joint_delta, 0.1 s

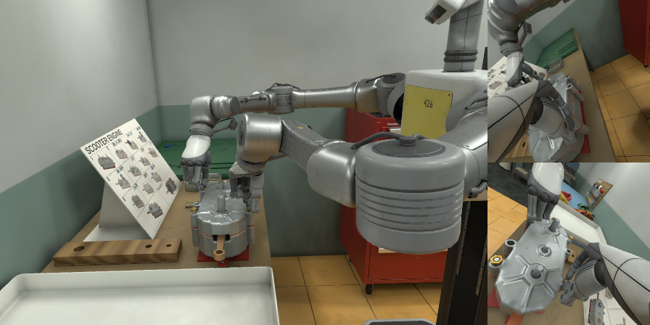R joints 74 48 -63 96 94 -59 -14, 685 -73 894, -1 -2 -100, 28 96 -2, 0, tips 18 40 123, 20 62 123, 7 47 73, -11 44 65. L joints 71 60 -68 127 78 -53 14, 549 74 893, 0 2 -100, -34 94 2, 0, tips 18 -39 122, 19 -63 123, 7 -47 75, -10 -44 67. Torso joints 615. Base. Camera 546 822 1243, 2 -96 -30, -100 -1 -4

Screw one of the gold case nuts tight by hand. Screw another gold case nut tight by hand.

R476519474607241510918500t501510496i501491495m500500498r500501497 L526469530393771448087500t500493498i501508497m500500497r500500497 T498 B500500500
